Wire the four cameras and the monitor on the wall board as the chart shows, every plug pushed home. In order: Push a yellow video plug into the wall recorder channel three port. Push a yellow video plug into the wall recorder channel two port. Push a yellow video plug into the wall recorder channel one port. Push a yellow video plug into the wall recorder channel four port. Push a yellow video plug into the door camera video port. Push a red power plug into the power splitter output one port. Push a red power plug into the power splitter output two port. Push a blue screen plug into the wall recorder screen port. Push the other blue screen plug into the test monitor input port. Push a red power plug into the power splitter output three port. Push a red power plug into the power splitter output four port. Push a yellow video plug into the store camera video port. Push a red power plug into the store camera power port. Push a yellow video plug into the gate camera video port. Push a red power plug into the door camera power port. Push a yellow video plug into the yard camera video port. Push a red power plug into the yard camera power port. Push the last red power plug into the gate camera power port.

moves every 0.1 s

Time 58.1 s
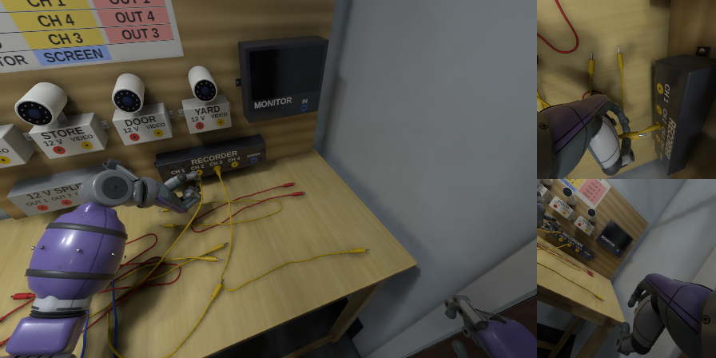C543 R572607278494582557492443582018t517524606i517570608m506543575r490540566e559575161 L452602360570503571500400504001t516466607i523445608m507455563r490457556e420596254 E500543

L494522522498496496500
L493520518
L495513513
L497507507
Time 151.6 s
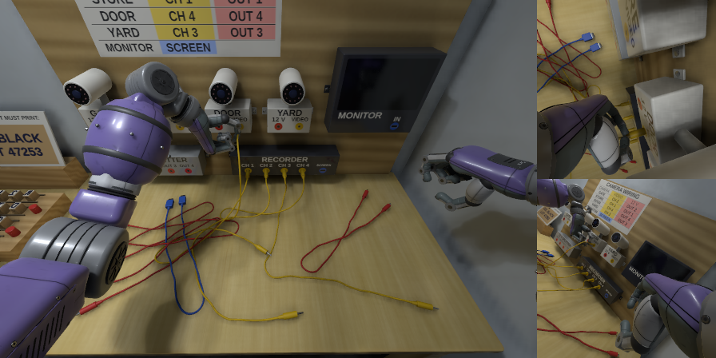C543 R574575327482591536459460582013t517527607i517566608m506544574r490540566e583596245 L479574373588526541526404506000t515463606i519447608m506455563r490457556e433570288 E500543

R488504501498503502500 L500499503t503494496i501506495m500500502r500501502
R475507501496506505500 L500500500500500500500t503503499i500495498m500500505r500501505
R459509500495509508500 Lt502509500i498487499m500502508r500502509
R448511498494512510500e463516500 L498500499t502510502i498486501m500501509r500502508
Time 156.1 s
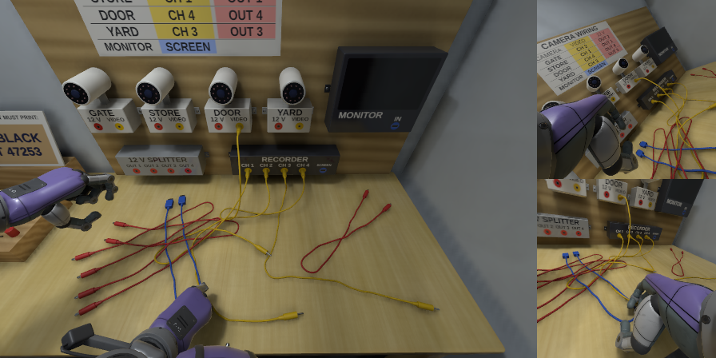C543 R454624288468591525563500578013t517527607i517566608m506544574r490540566e525601250 L419582320520590539459544420013t517473606i517434608m506457574r490460566e380564213 E500543

R494513504500501500500e497496506
R497512503e499498506
R497510503e500498506
Re500499503
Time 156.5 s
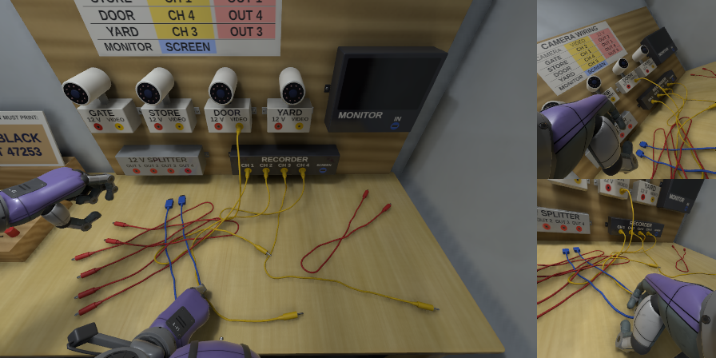C543 R452628290468591526563500578012t517528606i517566608m506544574r490540566e524600252 L419582320520590539459544420013t517473606i517434608m506457574r490460566e380564213 E500543

R500502500
R500502500
Rt500499500
Rt500502500i500497500
Rt501505500i501495500
hold
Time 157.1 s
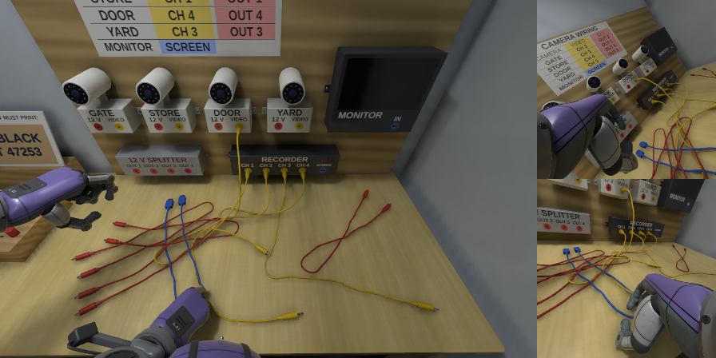C543 R452628290468591525563500578008t518530606i518563608m506544574r490540566e524599253 L419582320520590539459544420013t517473606i517434608m506457574r490460566e380564213 E500543

Ri500495500
Ri500495500
hold
Rt499502500i500496500
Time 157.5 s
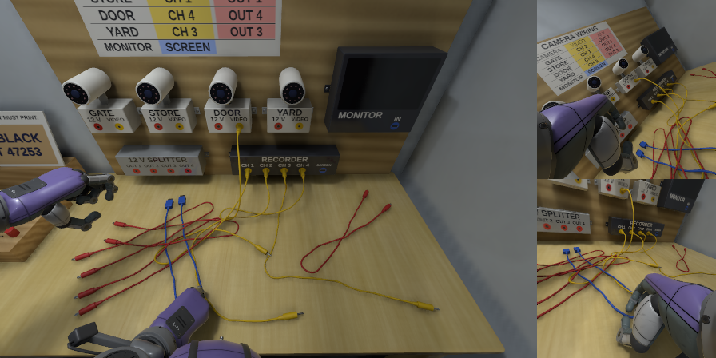C543 R452628290468591526563500578003t518533606i518558607m506544574r490540566e524599253 L419582320520590539459544420013t517473606i517434608m506457574r490460566e380564213 E500543

Rt499503500i500496500
Rt499503500i500496500
Rt500503500i501496500
Rt500503500i501496500
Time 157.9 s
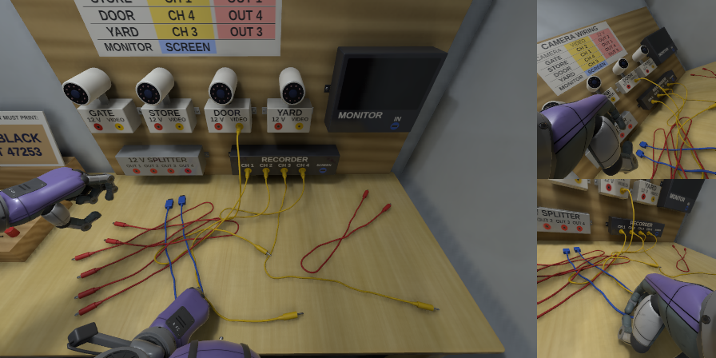C543 R452628290468591526563500578000t518536606i519554607m506544574r490540566e524599253 L419582320520590539459544420013t517473606i517434608m506457574r490460566e380564213 E500543

Rt500503500
Rt499503501i500496500
Rt499503500i500496499
Rt499504500i500496499
Rt500499500i500499500
Rt500504498i501495497m500500499r500500499
Rt501509495i502491494m500500497r500500497
Rt501512493i502489492
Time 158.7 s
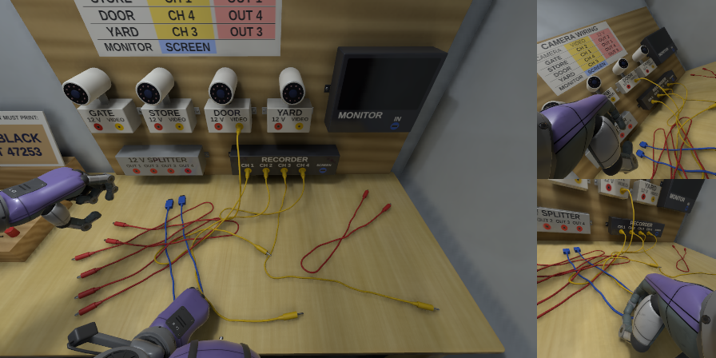C543 R452628290468591525563500578000t518538606i519551608m506544573r490540565e524599253 L419582320520590539459544420013t517473606i517434608m506457574r490460566e380564213 E500543

Rm500500497r500500497
Ri502489492m500500497r500500497
Rm500500497
Rm500500497r500500497
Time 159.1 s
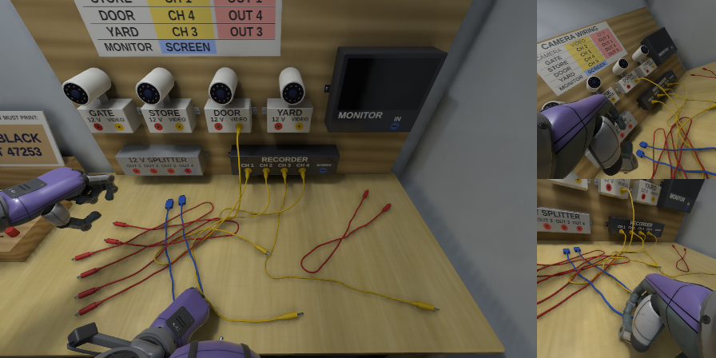C543 R452628290468591525563500578000t518538606i520551608m507544569r490540561e524599253 L419582320520590539459544420013t517473606i517434608m506457574r490460566e380564213 E500543

Rm500500497r500501497
Rm500500497
R500499500m500500497r500501498
R500498500m500500497r500501498
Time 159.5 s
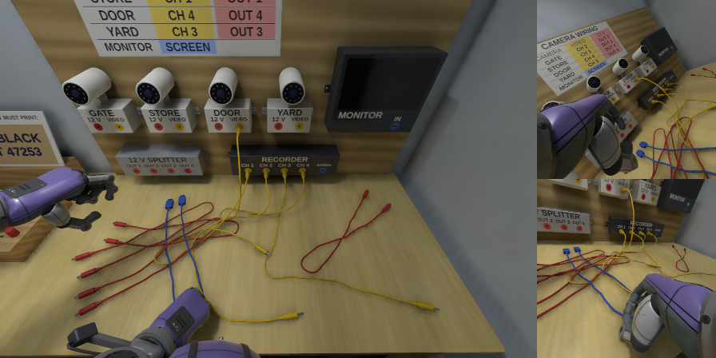C543 R452628289468591525563500578000t518538606i520551608m507544565r490541558e524599252 L419582320520590539459544420013t517473606i517434608m506457574r490460566e380564213 E500543

R500495500t501510494i502490493m500501498
R500493500t500507497i501493496m500501498r500501498
R500493500t500506497i501494496r500501499
R500494500
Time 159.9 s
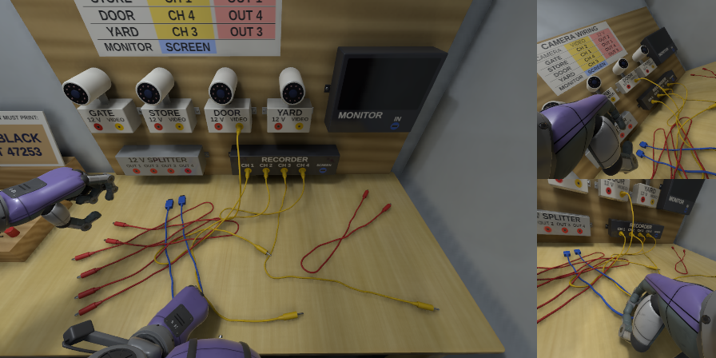C543 R452625290468591525563500578000t518538606i519551608m507545563r490543556e524599253 L419582320520590539459544420013t517473606i517434608m506457574r490460566e380564213 E500543

R500496500i501494496
hold
hold
hold
R501489501500497501500
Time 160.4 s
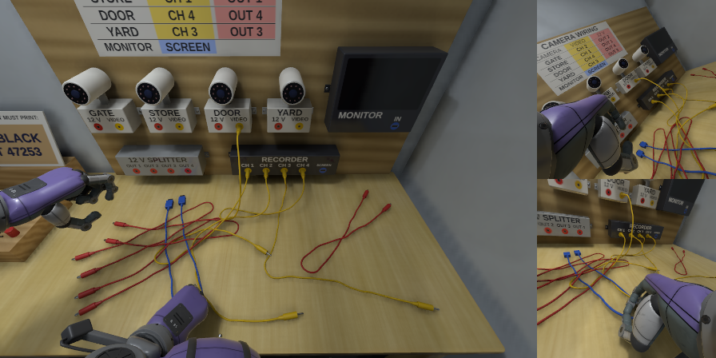C543 R452625290468591525563500578000t518538606i520551608m507545562r490543556e524599253 L419582320520590539459544420013t517473606i517434608m506457574r490460566e380564213 E500543

R503477502501493502500e509497512
R505471503501490502500e512494520
R505468503501489502500e513490526
R504466502502489502500e511489525
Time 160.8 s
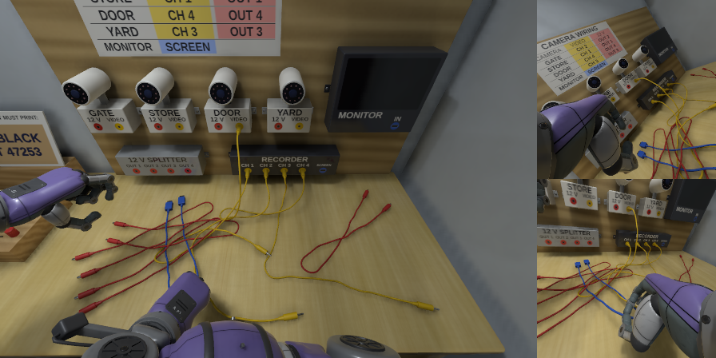C543 R453615290463590523554501584000t518538606i520551608m507545562r490543556e528596261 L419582320520590539459544420013t517473606i517434608m506457574r490460566e380564213 E500543

R504465502502489503500e510490519
R505465503501489503500e509493514
R505465505501488503500e508492514
R505466506501488503500e509486522
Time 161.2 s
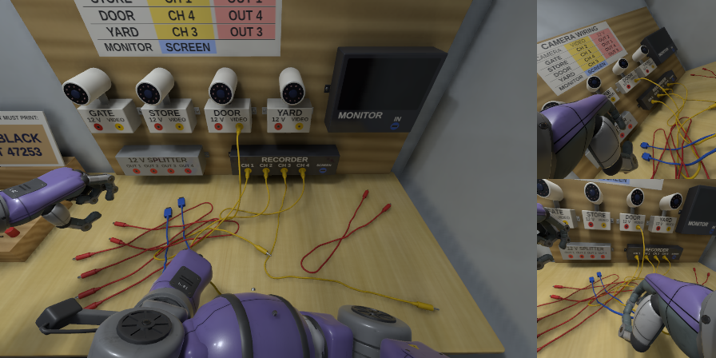C543 R455597292455588517536501593000t518538606i520551608m507545562r490543556e532593268 L419582320520590539459544420013t517473606i517434608m506457574r490460566e380564213 E500543

R505465508501489503500e512478530
R506465511501489503500t500507496i501493495e514475530
R507465513500489503500t500508496i501492495e514480523
R507464515500489503500t500510495i501491494e514481520
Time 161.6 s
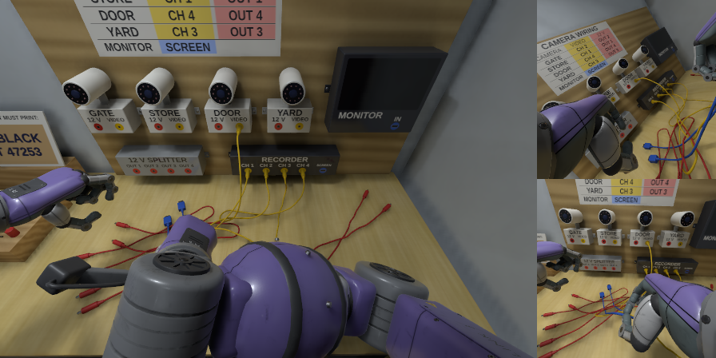C543 R457582296449585510520501598000t518538606i520551608m507545562r490543556e538583280 L419582320520590539459544420013t517473606i517434608m506457574r490460566e380564213 E500543

R507465516500489504500t501511494i502490493e518475523
R507465517500489504500t501512493i502489492e524468526
R508465518500489504500t501512493i502488492e526464524
R508464518499489504500e528462521
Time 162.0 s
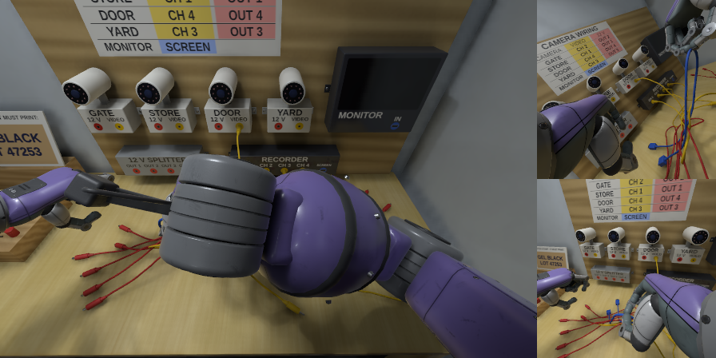C543 R460568302444583502505501600000t518538607i519551608m507545562r490543556e547570291 L419582320520590539459544420013t517473606i517434608m506457574r490460566e380564213 E500543

R507466517499489504500e527464516
R507465517500489504500e522471511
R508465517500489504500t501513492i502488491e516479506
R508465518500489504500
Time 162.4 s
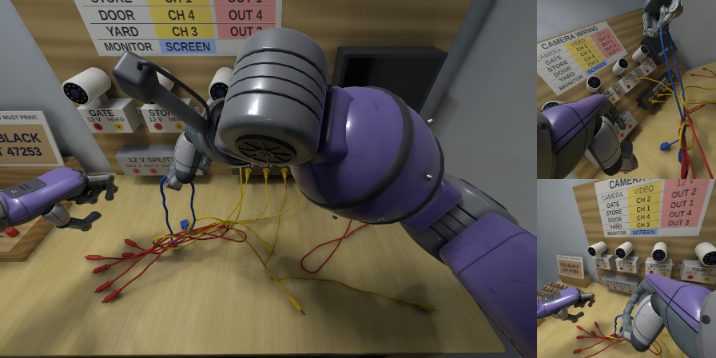C543 R463551310440579490486502599000t518538607i519551609m507545562r490543556e557557296 L419582320520590539459544420013t517473606i517434608m506457574r490460566e380564213 E500543

R507466517500490504500
R507465518500490504500i502488491
R506465517500489503500
R505471514500491503500
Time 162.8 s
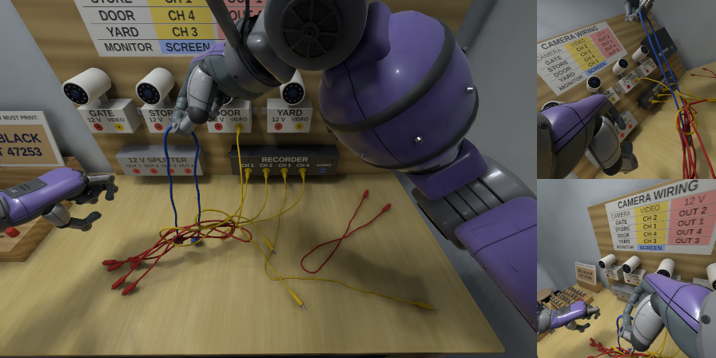C543 R466536317438576480470501595000t518538607i519551609m507545562r490543556e559550298 L419582320520590539459544420013t517473606i517434608m506457574r490460566e380564213 E500543

R504478511500494503500
R503488506500497502500
R501496502500499500500
hold
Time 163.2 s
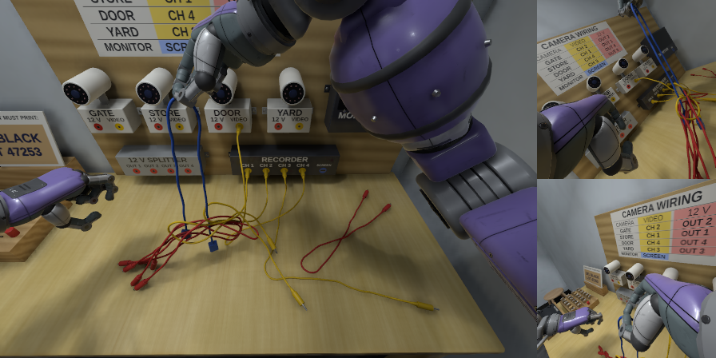C543 R467529320438574476464500593000t518538607i519551608m507545562r490543556e559548299 L419582320520590539459544420013t517473606i517434608m506457574r490460566e380564213 E500543

R500501500500500500500
hold
hold
hold
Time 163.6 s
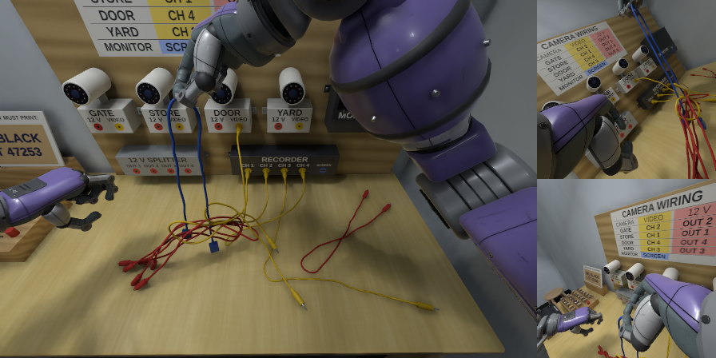C543 R467530320437574476464500593000t518538607i519551608m507545562r490543556e559548299 L419582320520590539459544420013t517473606i517434608m506457574r490460566e380564213 E500543

hold
Li502503501
hold
Li501502502
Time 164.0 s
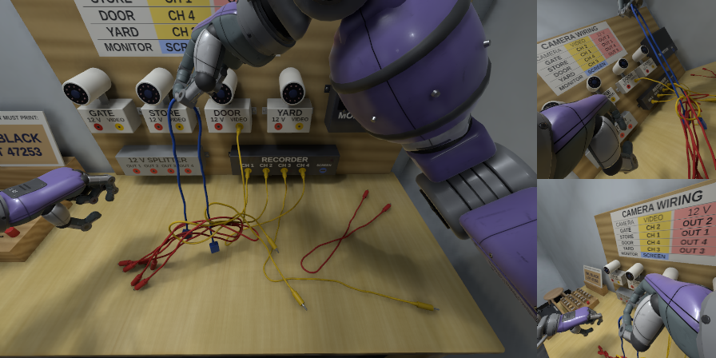C543 R467530320438574476464500593000t518538607i519551608m507545562r490543556e559548299 L419582320520590539459544420012t517473606i518435609m506457574r490460566e380564213 E500543

Li501502502
Li501493503
hold
Li502493503
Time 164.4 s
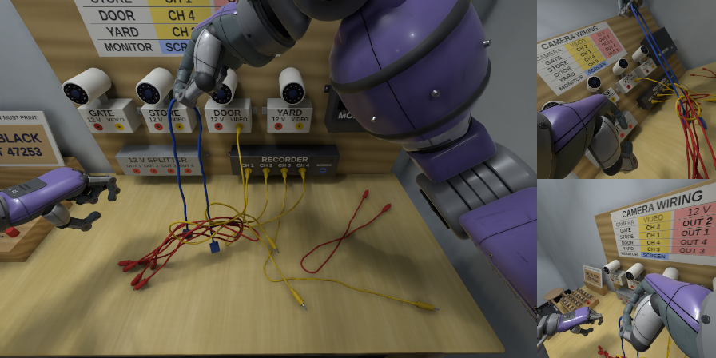C543 R467530320438574476464500593000t518538607i519551608m507545562r490543556e559548299 L419582320520590539459544420014t517473606i520431612m506457574r490460566e380564213 E500543

Li502493502
Li502493502
Li501493502
Li501493501
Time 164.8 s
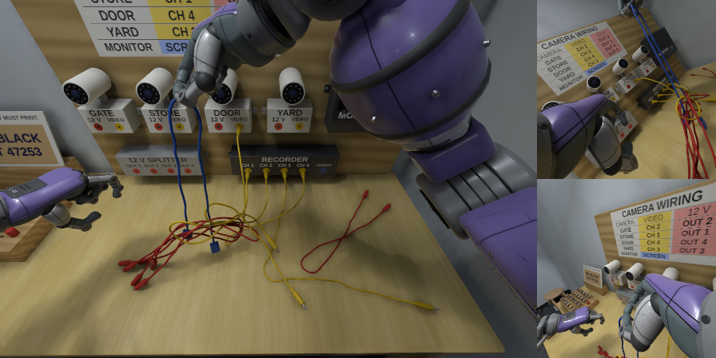C543 R467530320438574476464500593000t518538607i519551608m507545562r490543556e559548299 L419582320520590539459544420018t517473606i522423615m506457574r490460566e380564213 E500543

Li500492501
L500500498499500501500i500492501
L502499489495501503500i500492501
L504499479491501505500i500492500
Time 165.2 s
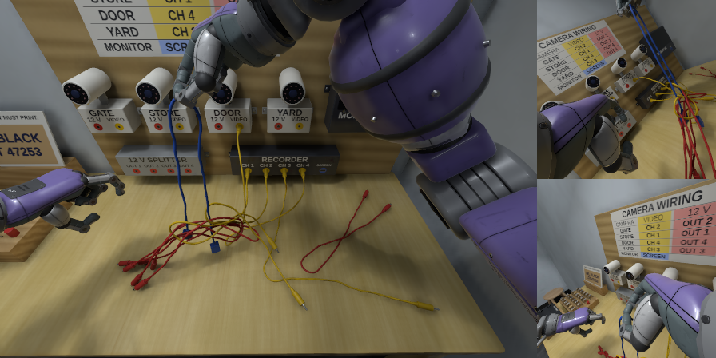C543 R467530320438574476464500593000t518538607i519551608m507545562r490543556e559548299 L419582318518592536457540419023t517473606i522414616m506457574r490460566e379563212 E500543

R500499499 L505499473488502507500i501492500
L505498469486502508500i501492500
L505499468485502508500i501492499
L506500468485502508500i500492499
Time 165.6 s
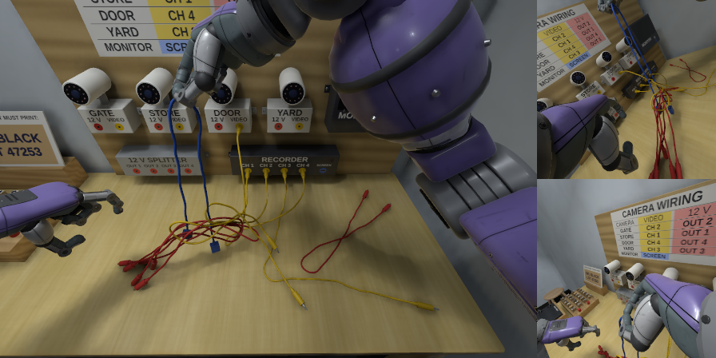C543 R467529320437574476464500593000t518538607i519551608m507545562r490543556e559548299 L421582304509598517452519414028t517473606i523403616m506457574r490460566e378559210 E500543

L508500470486503508500i500492499
L511501474488503507500i500492498
L514505482491503505500i501492498
L516508490495503502500i501492498
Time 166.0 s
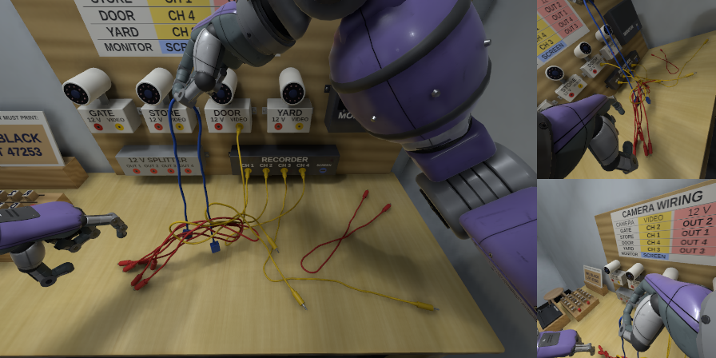C543 R467529320437574476464500593000t518538607i519551608m507545562r490543556e559548299 L425583292499600499448499415033t517473606i523393614m506457574r490460566e376553211 E500543

L517508497498503501500i501492498
L517507500499503500500i501492497
L515507502500503500500i500492497
L513506502500503500500i500492497
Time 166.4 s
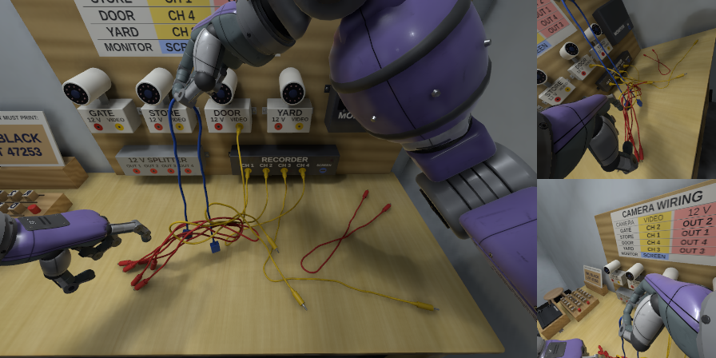C543 R467529320438574476464500593000t518538607i519551608m507545562r490543556e559548299 L432586292498600497444496417038t517473606i525383611m506457574r490460566e374548216 E500543

L508504501i500493496
Li501494497
Li501495498
L500500500
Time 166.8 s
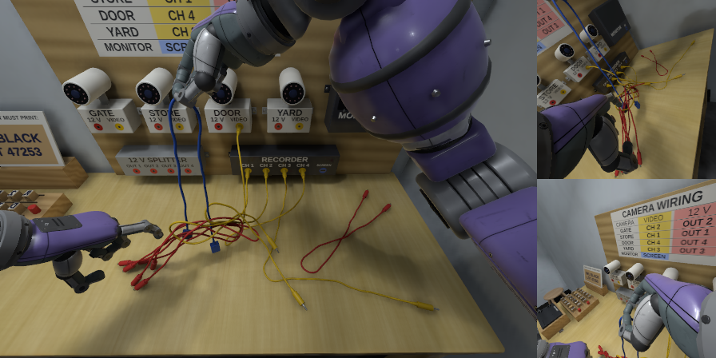C543 R467529320438574476464500593000t518538607i519551608m507545562r490543556e559548299 L434587292498600497443496418043t517473606i525374607m506457574r490460566e373546218 E500543

Li500497499
Li500497499
L501500501i500497499
L506502505i500497499
L511503510i500497499
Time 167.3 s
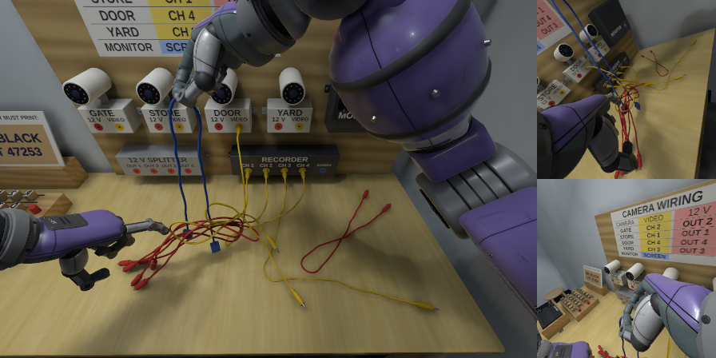C543 R467529320438574476464500593000t518538607i519551608m507545562r490543556e559548299 L436588294498600497443496418045t517473606i525369606m506457574r490460566e372544220 E500543

L513504513i500497498
L514505514i500497498
L514506514i500497498
L513506514
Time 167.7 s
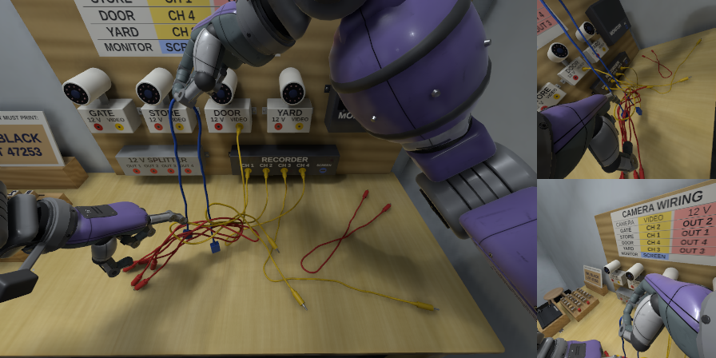C543 R467530320438574476465500593000t518538607i519551608m507545562r490543556e559548299 L442590300497600497443496418047t517473606i526365603m506457574r490460566e372523234 E500543

L513507514i500498499
L512507514
L511508514i500498499
L510509514
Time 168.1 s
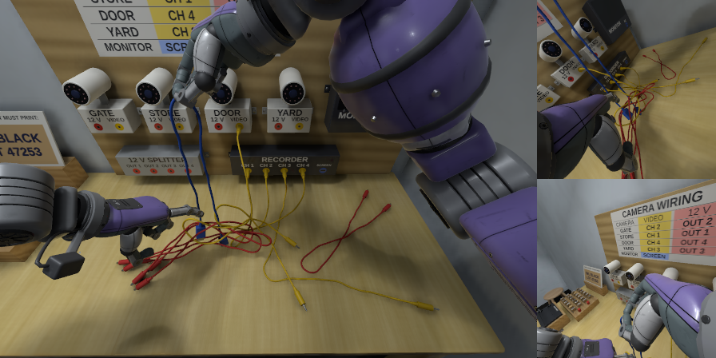C543 R467529320438574476465500593000t518538607i519551608m507545562r490543556e559548299 L447593306498600497443496418049t517473606i526363602m506457574r490460566e377512248 E500543

L508512512i500498499
L506514509i500498498
R500500500 L503515506i501498498
L501515503501500499500i501498498
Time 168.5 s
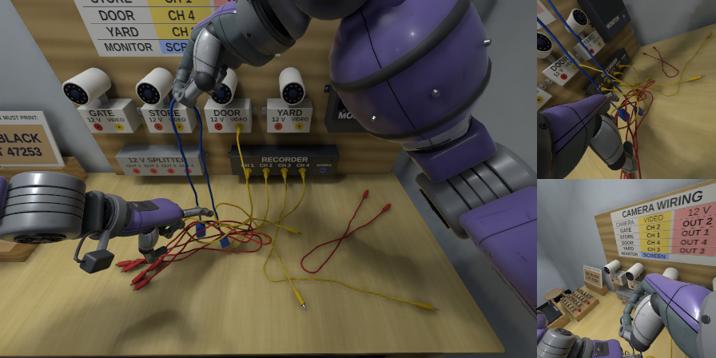C543 R467530320438574476464500593000t518538607i519551608m507545562r490543556e559548299 L449600310498600497443496418050t517473606i526361600m506457574r490460566e381513256 E500543

L499515501
L498515500
L498516500i500499500
L498516500i500499500
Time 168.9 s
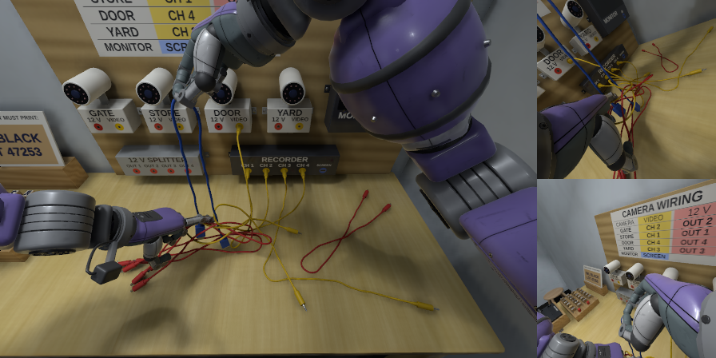C543 R467530320438574476464500593000t518538607i519551609m507545562r490543556e559548299 L449606310498600498443497418051t517473606i527358599m506457574r490460566e381517258 E500543

L498516500i500499499
L498515500i500499498
L499515500
L499515500i500499499
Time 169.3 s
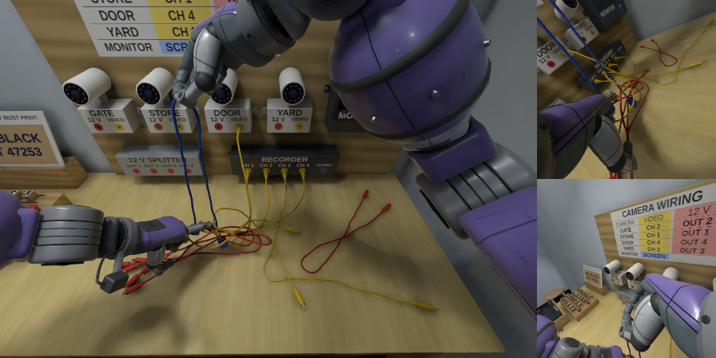C543 R467530320438574476465500593000t518538607i519551609m507545562r490543556e559548299 L448613310498600498443497418052t517473606i527357596m506457574r490460566e381521260 E500543

L499515500i499502503
L499515500i499502503
L500514500
L500514500i500499499
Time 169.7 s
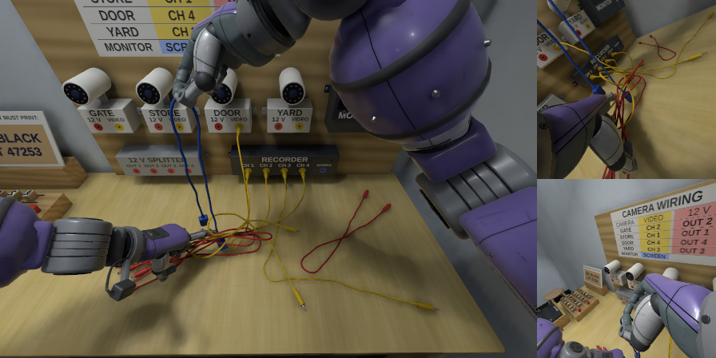C543 R467530320437574476464500593000t518539607i519551609m507545562r490543556e559548299 L448619310498600498443497418051t517473606i526358599m506457574r490460566e382526262 E500543

L499514500
L500513500
L500512500
L500511500
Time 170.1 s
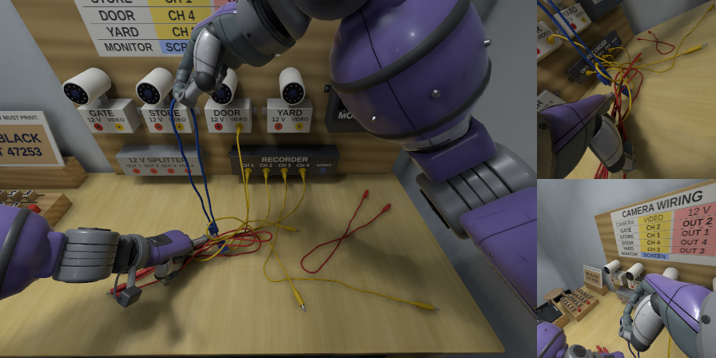C543 R467530320438574476464500593000t518539607i519551609m507545562r490543556e559548299 L448625310498600498443497418051t517473606i526357597m506457574r490460566e382530263 E500543

L500507500
L500503500e503497505
Le503495505
hold
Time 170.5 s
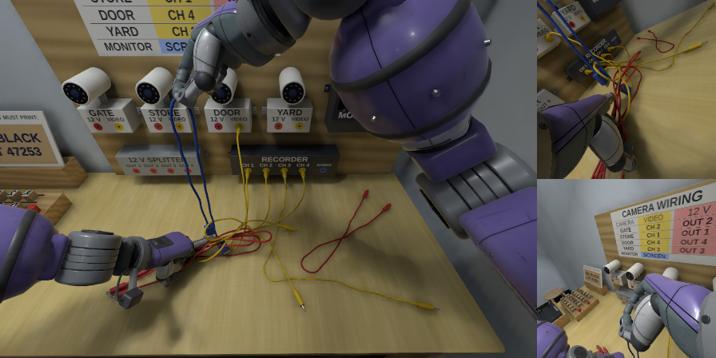C543 R467529320437574476464500593000t518539607i519551609m507545562r490543556e559548299 L448626310499600498443497418052t517473606i526357597m506457574r490460566e383529264 E500543

hold
hold
hold
hold
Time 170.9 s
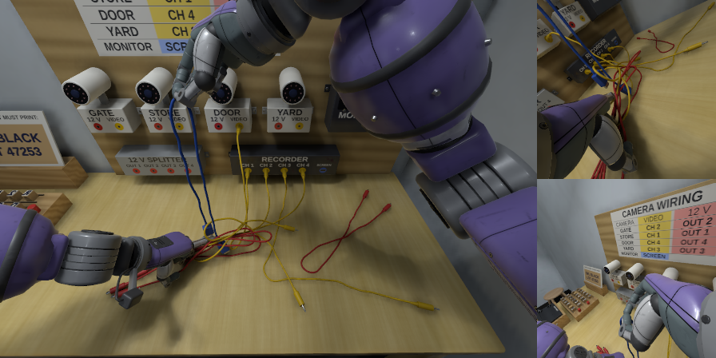C543 R467529320437574476464500593000t518539607i519551609m507545562r490543556e559548299 L448626310499600498443497418052t517473606i526357597m506457574r490460566e383529264 E500543

R499493502500499500500
R498486503500497500500
R498482504500497500500
R498481504500497500500
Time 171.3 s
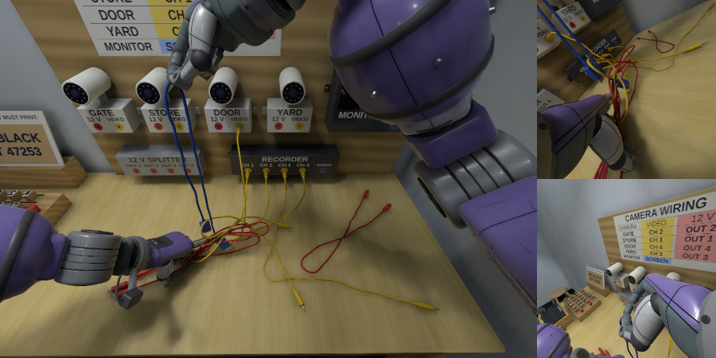C543 R466524321438574474461500592000t518539607i519551609m507545562r490543556e557544300 L448626310499600498443498418052t517473606i526356596m506457574r490460566e383529264 E500543

R498481504500497500500e500479503
R498482504500497500500e505476502
R499482504500497500500e500479502
R499482504500497500500e496484502
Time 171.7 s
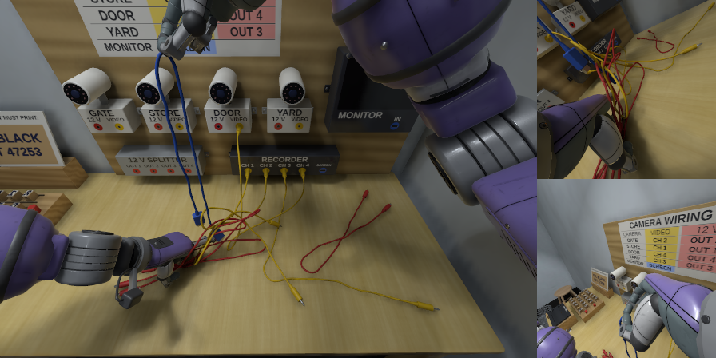C543 R465516323440574471457501590000t518539607i519551609m507545562r490543556e557535301 L448626310499600498443497418052t517473606i526356596m506457574r490460566e383529264 E500543

R498481504500497500500e498482501
R498482504500497500500e501479500
R499483504501497500500e499481500
R499485504500498500500
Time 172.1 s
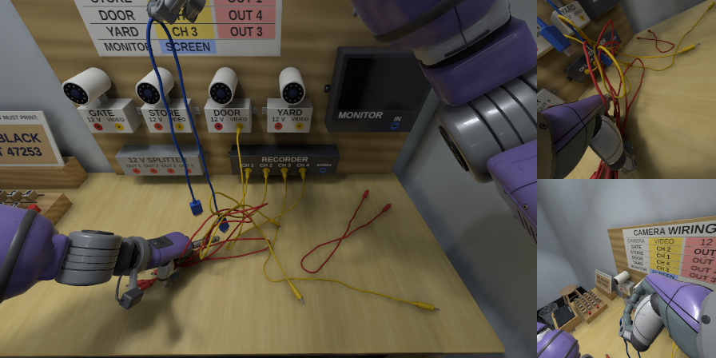C543 R465509325441575468453500588000t518539607i519551609m507545562r490543556e556527301 L448626310499600498443497418052t517473606i526357597m506457574r490460566e383529264 E500543

R498491502
R499497500
hold
hold
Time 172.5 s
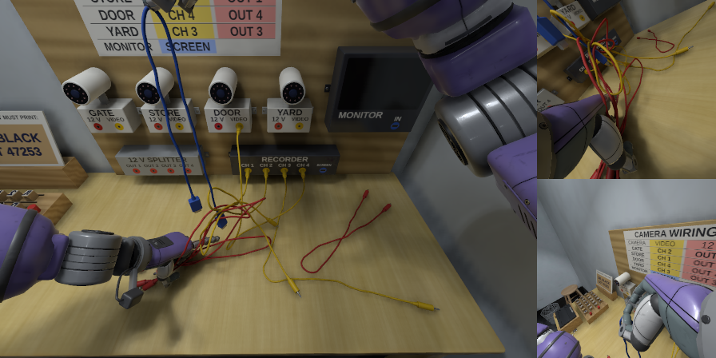C543 R464507325442574468452501588000t518539607i519551609m507545562r490543556e555525301 L448626310498600498443497418052t517473606i526357597m506457574r490460566e383529264 E500543

hold
hold
R500502510
R500505520
